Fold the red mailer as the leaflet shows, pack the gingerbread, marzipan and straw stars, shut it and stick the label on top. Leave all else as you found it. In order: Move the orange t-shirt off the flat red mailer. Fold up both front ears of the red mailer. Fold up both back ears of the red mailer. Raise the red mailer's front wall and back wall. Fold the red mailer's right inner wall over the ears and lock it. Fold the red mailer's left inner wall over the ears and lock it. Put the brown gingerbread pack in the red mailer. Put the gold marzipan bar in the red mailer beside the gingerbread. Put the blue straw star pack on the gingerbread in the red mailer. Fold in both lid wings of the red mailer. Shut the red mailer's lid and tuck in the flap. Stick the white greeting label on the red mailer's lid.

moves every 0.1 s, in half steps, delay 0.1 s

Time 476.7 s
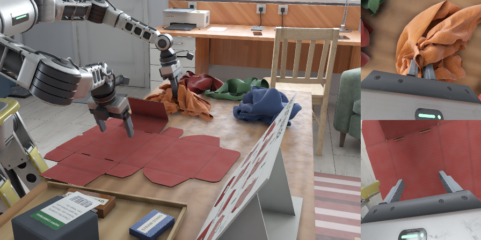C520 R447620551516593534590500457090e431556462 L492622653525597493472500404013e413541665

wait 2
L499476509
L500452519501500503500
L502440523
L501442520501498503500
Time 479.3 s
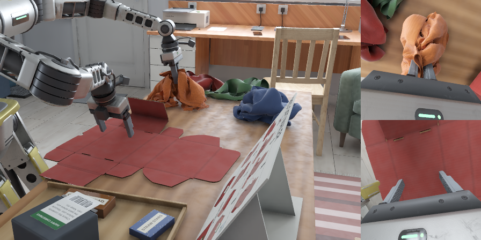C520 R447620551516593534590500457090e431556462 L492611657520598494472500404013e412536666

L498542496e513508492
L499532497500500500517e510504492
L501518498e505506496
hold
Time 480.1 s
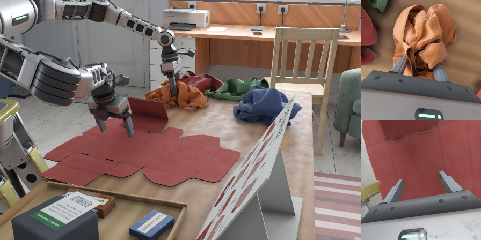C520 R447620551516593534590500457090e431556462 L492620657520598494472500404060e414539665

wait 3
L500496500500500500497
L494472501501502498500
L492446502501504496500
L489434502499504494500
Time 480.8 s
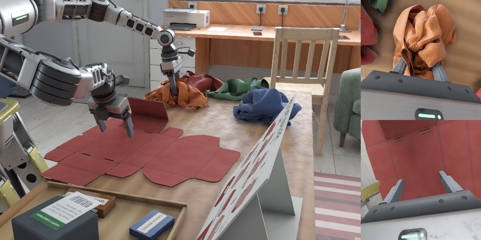C520 R447620551516593534590500457090e431556462 L492618657521598494472501404057e413538665

L489436502499504494500
L485438497501504496500
L476440489501506496500
L468448479501506496500
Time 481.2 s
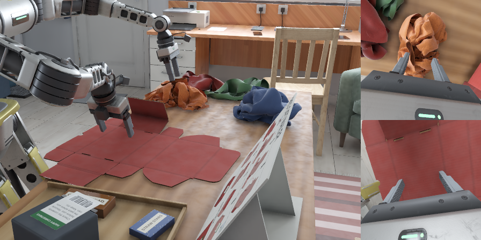C520 R447620551516593534590500457090e431556462 L489604657525597494469502405057e406534670

L463460469501504496497
L459472461499504494500
L455478456499506494500
L453482455501506496500
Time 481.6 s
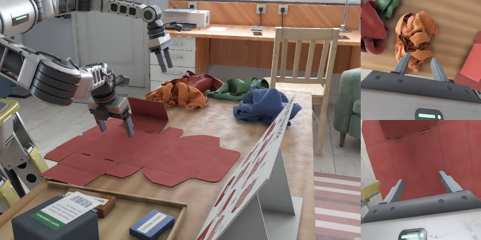C520 R447620551516593534590500457090e431556462 L481595651528596493465503406054e397532674

L456482454501506496500
L456482454499504494500
L453482455498504496497
L453484455499506497500
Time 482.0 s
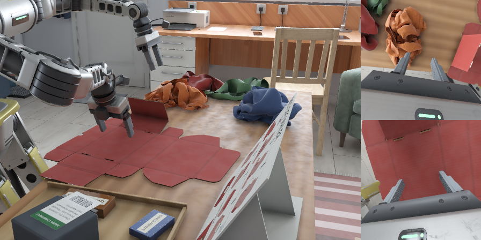C520 R447620551516593534590500457090e431556462 L471591641532594492462505408054e389532677

L455484456501506496500
L455482456499506494500
L458482458499504494500
L474490474
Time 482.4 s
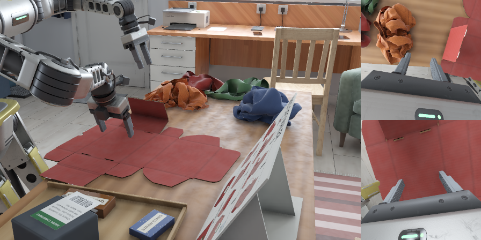C520 R447620551516593534590500457090e431556462 L461587631535593491458507409051e383533678

hold
hold
L500500500
L501502496500502500497
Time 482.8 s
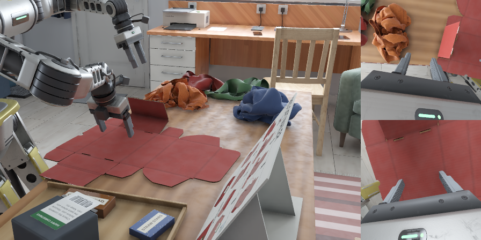C520 R447620551516593534590500457090e431556462 L458585628537593490458507410051e382533679

R501506506 L504508476506502494500
R504514512 L506514454514502490500e543490490
R504518512 L508516443516502487500e560486485
R504516512 L510516442516502487500
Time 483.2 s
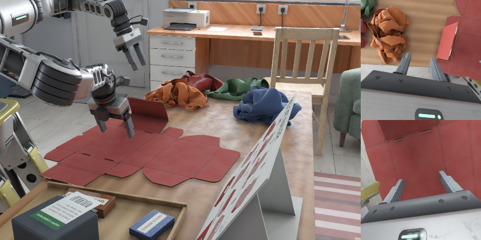C520 R447622552516593534590500457090e432557463 L459587623540592494457513410048e387532678

R503516514 L507518442516500487500
R505516515 L508518443516500487497
R506516513 L508518443514502485500
R504516512 L508516443514502485500
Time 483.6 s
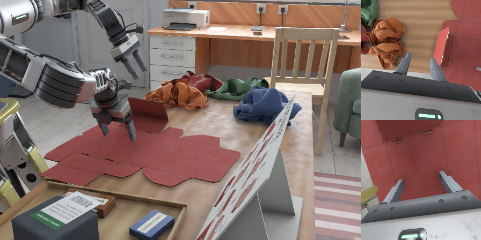C520 R448625555516593534590500457090e432559467 L461591611549587505459528413047e403531672

R503512507 L508516443516502487500
R501508503 L508518443515502488500e581508436
R500506500 L506524444510502492500e569508438
R500506500 L501530451506502494497
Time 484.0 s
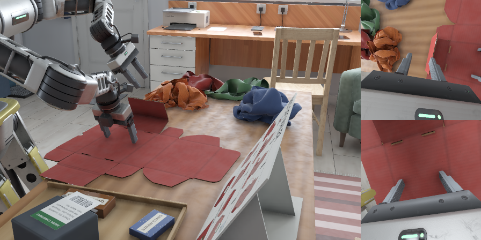C520 R449628557516593534590500457090e432560468 L463594598557581514461541418045e420533660

R500508500 L497542472
R500506500 L498550492500500500500
L503556509
R500504500 L511554517
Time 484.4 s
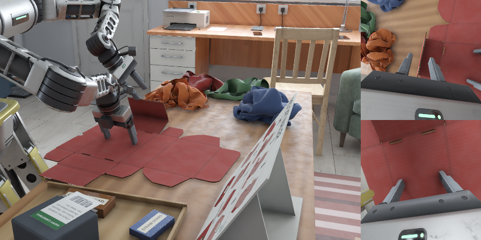C520 R449629557516593534590500457090e432561469 L463603592559579516462545419042e427538652

L512546518
L509536515500500500497
L506520509
hold
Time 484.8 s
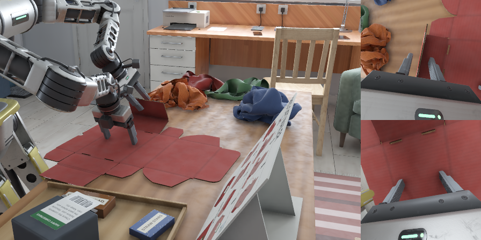C520 R449629557516593534590500457090e432561469 L465613595559579515462545419039e426543653

hold
L500500500500500500461
hold
hold
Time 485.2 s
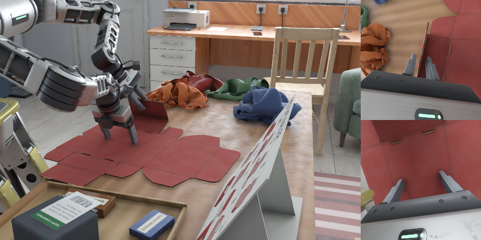C520 R449629557516593534590500457090e432561469 L465614595559579516462545419010e426543653

hold
hold
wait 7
L502498504492500504500e491486513
L503496507485500509500
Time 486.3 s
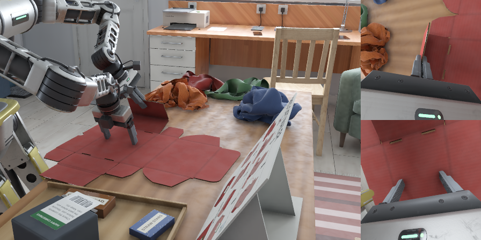C520 R449629557516593534590500457090e432561469 L465614595559579515462544419002e425543653

L503496507482500510500
L503496507482500510500
L504496508482500510500
L504496508482500510500
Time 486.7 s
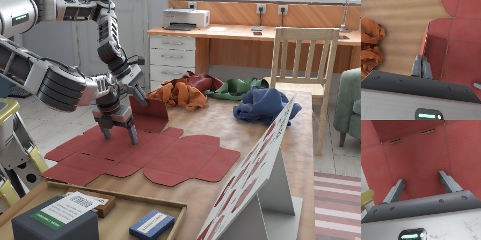C520 R449629557516593534590500457090e432561469 L466613597553585502459528413002e420540659

L504498508482500510500
L503498509482500510500
L503498509482500510500
L503500509482500510500
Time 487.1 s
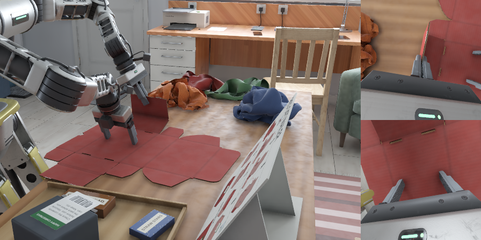C520 R449629557516593534590500457090e432561469 L467612598547588489457512410002e414539665

L504500508482500510500
L503498507482500510500
L502498508478500512500
L503498509474500514500
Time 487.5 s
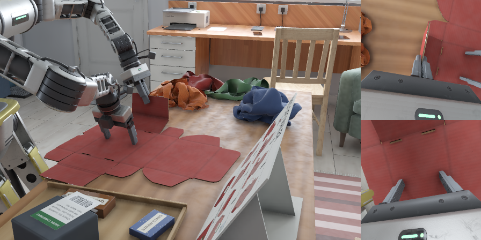C520 R449629557516593534590500457090e432561469 L467612600541588476457495410003e408538669

L503500509473500516500
L503500509473500516500
L503500509471500515500
L503500509471500515500
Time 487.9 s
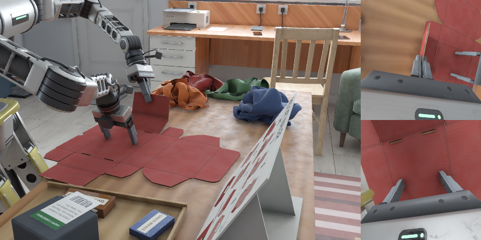C520 R449629557516593534590500457090e432561469 L468612602532585457459471414003e403537671

L503498509474500514500
L503496507474500514500
L503496507474500514500
L501496506472500513500
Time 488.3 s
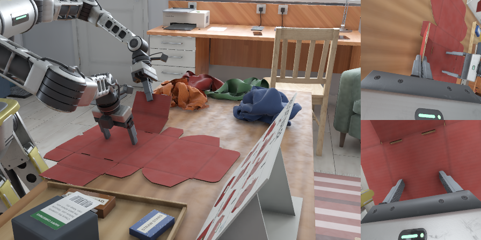C520 R449629557516593534590500457090e432561468 L469612604524576440463450422002e401540672

L501498506471500515500e505512496
L502498504471500515500
L501496503474500514500
L500496500475500512500
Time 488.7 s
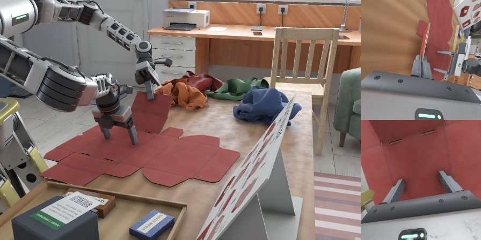C520 R449629557516593534590500457090e432561469 L470611605517564425469432434002e401543672

L500496500475500512500
L500496500475500512500e503532492
L498498499475500512500
L498500499475500512500e502536489
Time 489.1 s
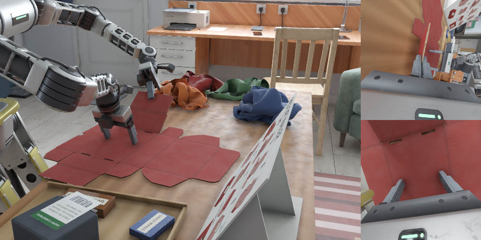C520 R449629557516593534590500457090e432561469 L470611604512551415475418448002e402548670

L499498497476500511500
L498498496479500510500
L498498496482500510500e502528489
L498500496483500508500
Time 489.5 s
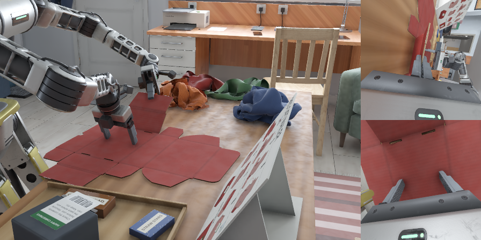C520 R449629557516593534590500457090e432561469 L469611604508538408482410462002e403555668

L498502496483500508500e500530488
L499500494483500508500
L499500494486500507500
L499498494489500505500e498518492
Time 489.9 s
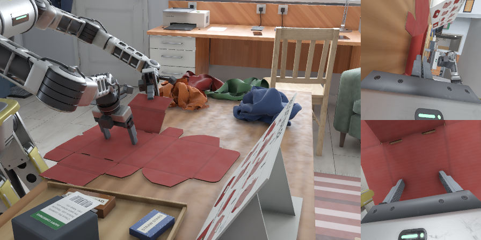C520 R449629557516593534590500457090e432561469 L469611603507527404487405473002e403560666

L498498496492500504500
L498500496492500504500
L498500496492500504500e498518492
L498500496492500504500
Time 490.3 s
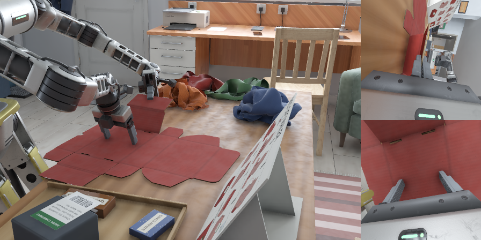C520 R449629557516593534590500457090e432561469 L469611602506522403490403478003e403563665

hold
hold
hold
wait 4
L501500503504502498500
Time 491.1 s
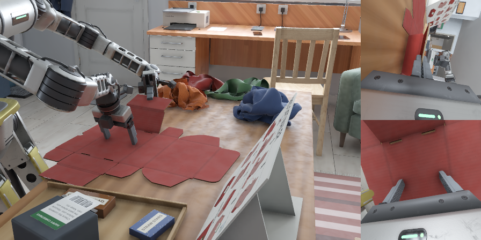C520 R448629557516593534590500457090e432561469 L468611602506519402491402480003e402565664

L500502507511502495500e497498505
L502506511512502493500
L503510514512502493500
R501504498500502500500 L506510513513502494500e497502501
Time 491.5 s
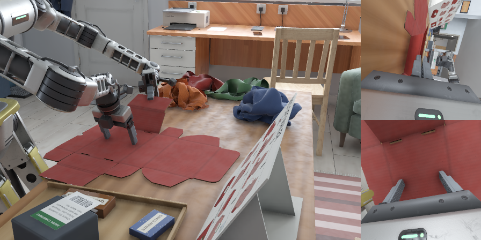C520 R448629557516593534590500457090e432561469 L469612604507525403488404474002e402565665

L504510512513502494500e494504501
L502512511513502494500e497502501
L502514511513502494500e497500501
L503514509513502494500e499498502
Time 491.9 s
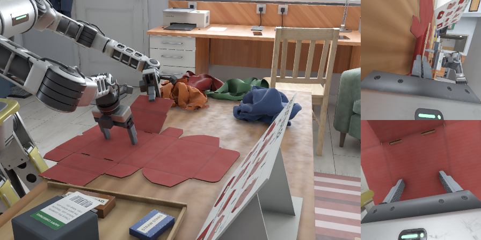C520 R448629557516593534590500457090e432561468 L470614606508535407483408465002e400565665

L503514507511502495500e499496502
L502510504507502497500
L499504502503502499540
L500500500502502501540
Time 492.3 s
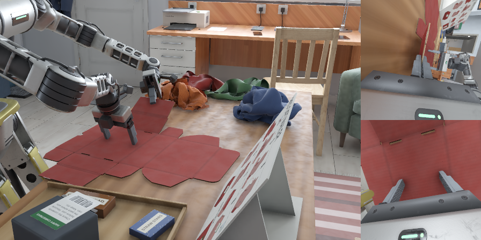C520 R448629557516593534590500457090e432561468 L471617608509541409480412458002e400564665

L500500500500500500525
hold
L500500500500500500500
hold
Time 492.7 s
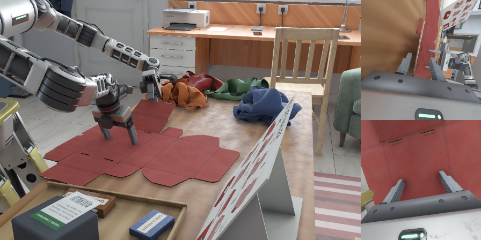C520 R448629557516593534590500457090e432561468 L470617608509542410480412457045e400564665

hold
hold
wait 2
L501504503503500499489
L502510504504500498477
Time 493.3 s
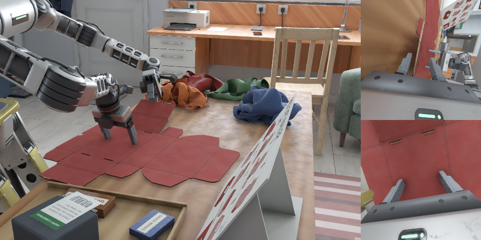C520 R448629557516593534590500457090e432561468 L471617608509542410480412457043e400564665

L503512507504500498500
L501512506504500498500
L501508503
hold
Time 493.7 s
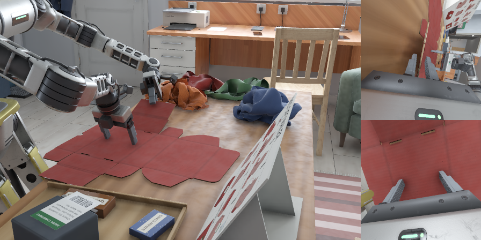C520 R448629557516593534590500457090e432561468 L471619609510544411478414455022e400565665

hold
L500500500502500501478
hold
L502500501500500500500
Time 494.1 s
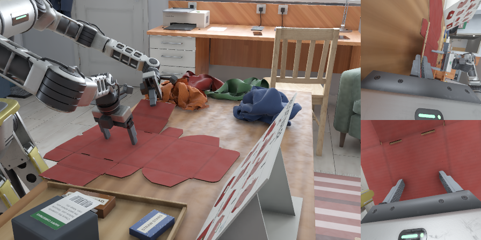C520 R449629557516593534590500457090e432561468 L471619609509545411478414454003e400565665

hold
hold
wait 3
L500498500501500498500
L499494497513500494500
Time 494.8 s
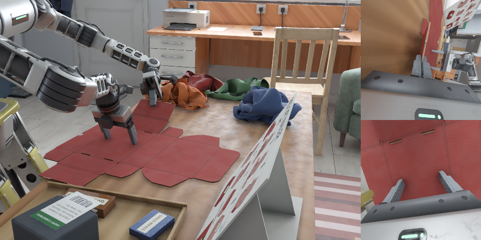C520 R449629557516592534590500457090e432561468 L471619609509545411478414454002e401565665

L498492496525500488500
L497490493532500485500
R498500496500500500494 L496490492532500485500
R491480485 L496490492530500486500
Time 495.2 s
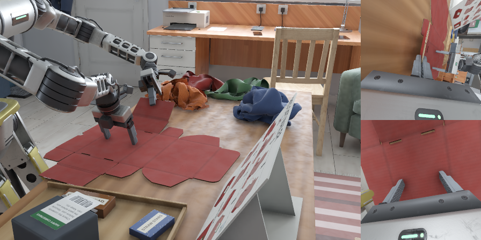C520 R449629557517592534590500457090e432561468 L471618608513557419472424442002e398560669

R483456472497500501473 L496490492528500487500
R480450461493498503500 L497492493517500492500
R478460450489496505472
R478472442484494506500 L502502501500500500500
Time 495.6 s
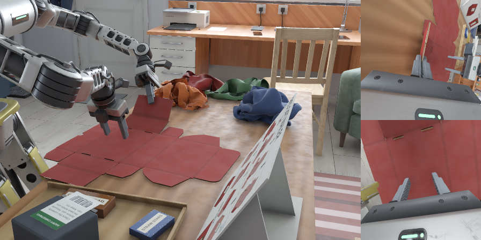C520 R445622551516593532590500457057e431557463 L470615606519570431467439428002e396554671

R476480439481492507472 L503502499500498500500
R474486438481492507500e493468471 L506500499500496500500
R475486436483494508500e489468469 L507500500500494500500
R475486436483494508500 L512500500500492500500
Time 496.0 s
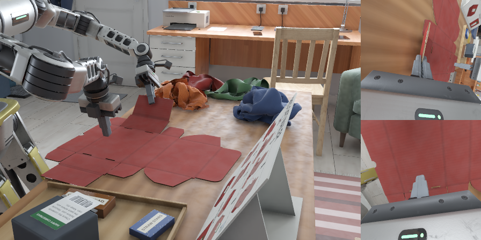C520 R440617539510597521592499462000e430550456 L470616606520570431467439428002e397554671

R475488436481494507500 L513500502500490500500
R474490438481494507500 L514500500501490498500
R471490438481494507500 L513500502501490498500
R466498439480492508500 L514500500500490500500
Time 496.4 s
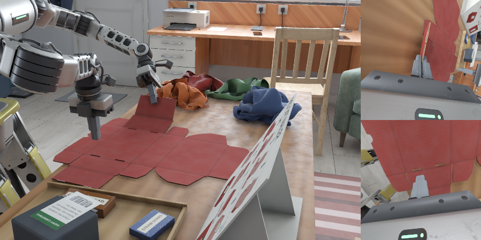C520 R435614525505600509594499466000e426545449 L473616606524570433472439426002e397554671

R462506441480492508500 L513500502500490500500
R459512446481494507500 L513500502500490500500
R458514451484494506500 L511500502500492500500
R474510471489496505500
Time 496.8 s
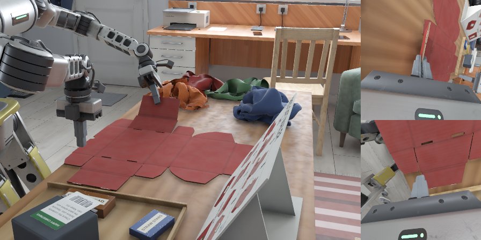C520 R427615512499600495596499471000e423544445 L476616607529570435477439424002e397555671

R490504489 L504502501500496500500
hold
L502502501498498499500
L499504504489500502500
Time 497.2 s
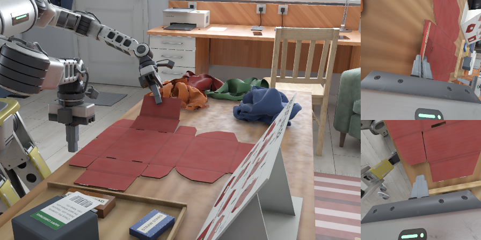C520 R423616508497599490596500473000e422544444 L477616607530570435479439424002e398555671

L502506508480500506500
L502508508474500507500
L503508507474498507540
L502504504485498505540
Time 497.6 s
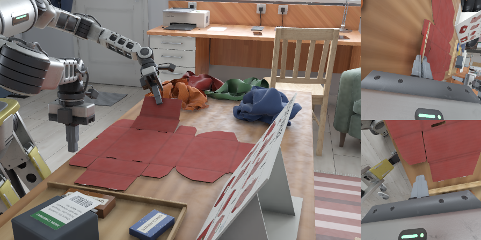C520 R423616508497599490596500473000e422544444 L477617608528562427481429432002e397558670

L502502501494500501538
hold
hold
hold
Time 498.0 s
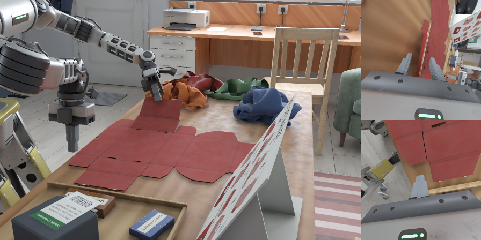C520 R423616508497599490596500473000e422544444 L477618608527557422483424438045e397560669

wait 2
L499496504
L495480518
L491464535503500499500e485466519
L490456541514502500500
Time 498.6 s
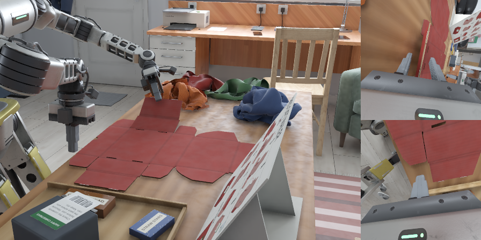C520 R423616508497599490596500473000e422544444 L477616610527557422483424438045e396559669

L491456542527504499500
L494456539534504499500
L496456538539504499512
L499456538540506497500
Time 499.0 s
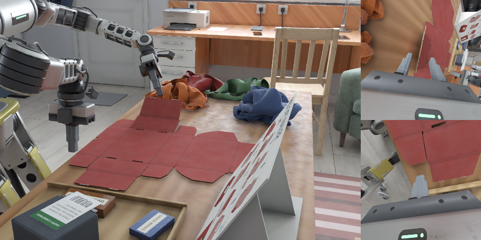C520 R423616508497599490596500473000e422544444 L475606619526569433481436426045e393549674

L502454537540506497512
L502454537539506499500
L501454534537506498512
L501454534538506496500
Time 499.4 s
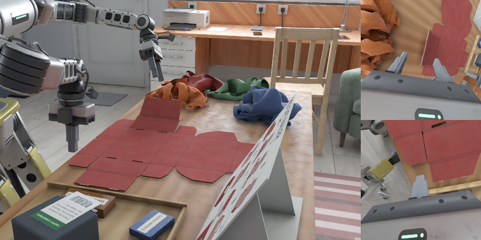C520 R423616508497599490596500473000e422544444 L475596627525586455476460411068e393543675

L502456533537504498500
L501472520524502499500
hold
L500500500
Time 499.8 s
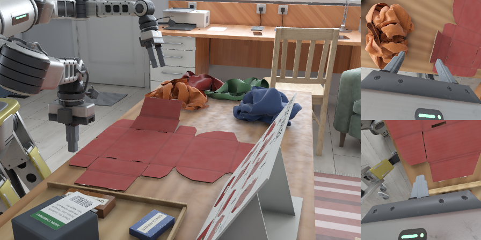C520 R423616508497599490596500473000e422544444 L475588633526594476473483405080e395541675

hold
L502502504500500500510
L512510525504500501500
L524520547509502501518
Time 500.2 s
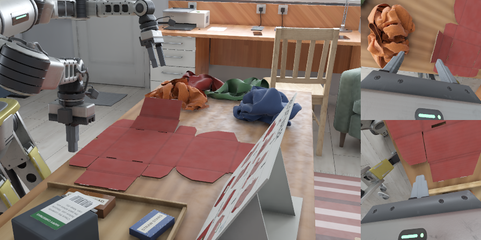C520 R423616508497599490596500473000e422544444 L476588634526594477473484405091e395541675

L530524560511502502500
L530524560511500502510
L530524560512500500500
L530526560512500500500
